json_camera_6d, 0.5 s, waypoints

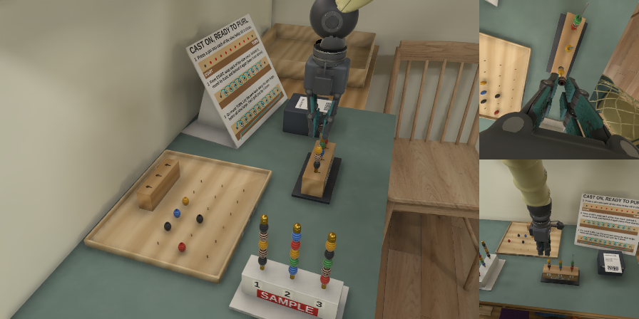R 172 -72 898, 0 82 57, 94 19 -27, 15. Base. Camera 1443, 0 -82 -57
{"arm": {"position": [0.172, -0.072, 0.898], "rotation": [0.332, -0.539, 0.774, 0.943, 0.187, -0.275], "gripper": 0.015}, "base": [0.000, 0.000, 0.000]}

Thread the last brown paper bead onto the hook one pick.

{"arm": {"position": [0.173, -0.042, 0.919], "rotation": [0.332, -0.538, 0.775, 0.943, 0.192, -0.271], "gripper": 0.026}, "base": [0.000, 0.000, 0.000]}
